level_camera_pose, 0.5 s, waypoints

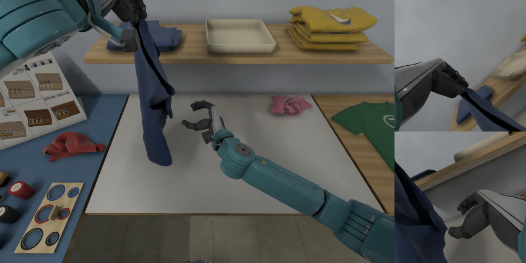R -22 406 415, -81 33 48, 44 -20 87, 49, tips 15 15 124, 21 79 125, 4 79 125. L -117 122 408, 12 71 70, -12 71 -70, 0, tips 12 -42 123, 24 -48 125, 4 -53 125. Base. Head 0 50. Camera 605, 0 76 65, 100 0 0
R494601354419533548544480587049t500500500i500500500m500500500 L471531352512571570488571430000t500500500i500500500m500500500 B500500500 E500500

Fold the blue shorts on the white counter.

R491601353423534553552487584050 L471530352512571570488571430001t506483492i496512495m500505497 E500499
